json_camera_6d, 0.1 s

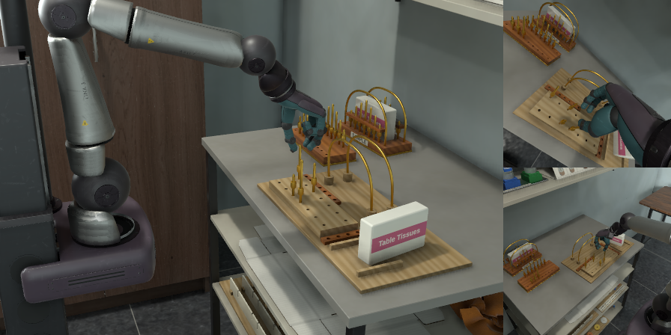R 105 -49 1383, 0 91 41, 90 -18 40, 20, tips 15 30 125, 24 65 125, 6 64 125, -10 40 66, -22 39 60. Base. Camera 668, 0 -91 -41
{"arm": {"position": [0.105, -0.049, 1.383], "rotation": [-0.434, -0.365, 0.823, 0.901, -0.179, 0.396], "gripper": 0.020, "thumb": [0.015, 0.030, 0.125], "index": [0.024, 0.065, 0.125], "middle": [0.006, 0.064, 0.125], "ring": [-0.010, 0.040, 0.066], "little": [-0.022, 0.039, 0.060]}, "base": [0.000, 0.000, 0.000]}

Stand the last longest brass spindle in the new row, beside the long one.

{"arm": {"position": [0.102, -0.039, 1.360], "rotation": [-0.457, -0.360, 0.813, 0.890, -0.190, 0.415], "gripper": 0.020, "thumb": [0.015, 0.029, 0.125], "index": [0.024, 0.065, 0.125], "middle": [0.006, 0.065, 0.125], "ring": [-0.010, 0.040, 0.066], "little": [-0.021, 0.039, 0.060]}, "base": [0.000, 0.000, 0.000]}
